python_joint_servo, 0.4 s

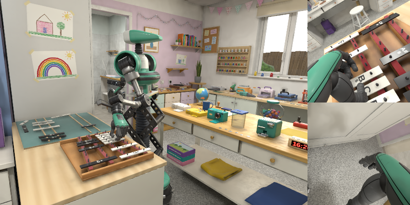R joints -15 8 0 138 0 -97 0, 316 -242 64, -24 -14 -96, 97 1 -24, 96, tips 15 -12 123, 21 106 124, 4 106 125, -13 107 122, -28 104 102. L joints -24 -3 89 112 1 -78 65, -114 668 46, 14 19 -97, 79 -61 0, 16, tips 17 -25 106, 17 -69 108, 7 -43 74, -9 -40 66, -21 -39 60. Torso joints 322. Base. Camera -570 1511 442, 28 -94 -20, -96 -29 3
right.servo_j([-0.260, 0.136, 0.002, 2.415, -0.002, -1.698, -0.008])
right.gripper.move(0.096)
right.move_thumb(0.015, -0.012, 0.123)
right.move_index(0.021, 0.106, 0.124)
right.move_middle(0.004, 0.106, 0.125)
right.move_ring(-0.013, 0.107, 0.122)
right.move_little(-0.028, 0.104, 0.102)
left.servo_j([-0.416, -0.050, 1.558, 1.954, 0.019, -1.359, 1.140])
left.gripper.move(0.016)
left.move_thumb(0.017, -0.025, 0.106)
left.move_index(0.017, -0.069, 0.108)
left.move_middle(0.007, -0.043, 0.074)
left.move_ring(-0.009, -0.040, 0.066)
left.move_little(-0.021, -0.039, 0.060)
torso.move(0.322)
base.move(0.000, 0.000, 0.000)

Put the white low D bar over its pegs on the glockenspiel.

right.servo_j([-0.260, 0.136, 0.001, 2.413, -0.003, -1.698, -0.007])
left.servo_j([-0.366, 0.008, 1.462, 2.069, -0.073, -1.536, 1.203])
left.gripper.move(0.017)
left.move_thumb(0.017, -0.024, 0.106)
left.move_index(0.017, -0.069, 0.107)
left.move_ring(-0.009, -0.041, 0.066)
left.move_little(-0.021, -0.039, 0.059)
